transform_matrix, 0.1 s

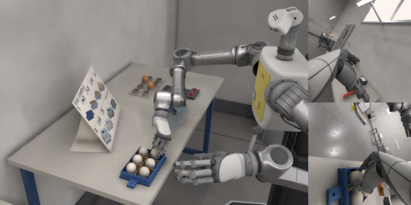R 554 140 62, 37 23 -90, -47 88 3, 21, tips 14 25 134, 17 76 135, 7 48 68, -11 46 60. L 430 578 373, 89 -37 -26, -44 -86 -27, 104, tips 9 10 133, 25 -112 135, 7 -113 135, -11 -113 131. Base. Camera 460 1280 936, 8 -87 -48, -100 -10 1
right matrix: -0.802 -0.469 0.371 0.554 -0.411 0.883 0.228 0.140 -0.434 0.030 -0.900 0.062; gripper: 0.021; thumb: 0.014 0.025 0.134; index: 0.017 0.076 0.135; middle: 0.007 0.048 0.068; ring: -0.011 0.046 0.060
left matrix: 0.127 -0.435 0.891 0.430 -0.355 -0.859 -0.369 0.578 0.926 -0.269 -0.264 0.373; gripper: 0.104; thumb: 0.009 0.010 0.133; index: 0.025 -0.112 0.135; middle: 0.007 -0.113 0.135; ring: -0.011 -0.113 0.131
base: 0.000 0.000 0.000

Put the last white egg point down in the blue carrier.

right matrix: -0.798 -0.469 0.378 0.554 -0.408 0.883 0.234 0.140 -0.443 0.033 -0.896 0.050; gripper: 0.006; thumb: 0.015 0.038 0.131; index: 0.018 0.063 0.132; middle: 0.007 0.048 0.069
